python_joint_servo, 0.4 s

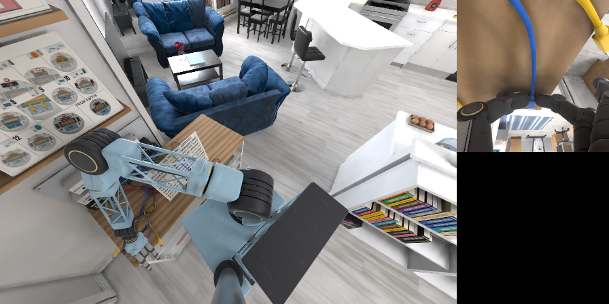R joints -35 74 23 105 -110 -2 -53, 321 562 827, -24 33 -91, -90 -42 8, 7, tips 0 -17 157, 30 108 169, 0 13 160, -30 108 169. Torso joints 761. Base. Camera -7 158 1899, 41 -35 -84, -65 -76 0
arm.servo_j([-0.608, 1.287, 0.408, 1.824, -1.917, -0.033, -0.921])
arm.gripper.move(0.007)
arm.move_thumb(0.000, -0.017, 0.157)
arm.move_index(0.030, 0.108, 0.169)
arm.move_middle(0.000, 0.013, 0.160)
arm.move_ring(-0.030, 0.108, 0.169)
torso.move(0.761)
base.move(0.000, 0.000, 0.000)

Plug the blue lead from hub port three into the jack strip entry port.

arm.servo_j([-0.640, 1.218, 0.373, 1.863, -1.899, -0.074, -0.892])
arm.gripper.move(0.000)
arm.move_thumb(0.000, -0.008, 0.153)
arm.move_index(0.030, 0.095, 0.176)
arm.move_middle(0.000, -0.001, 0.152)
arm.move_ring(-0.030, 0.095, 0.176)
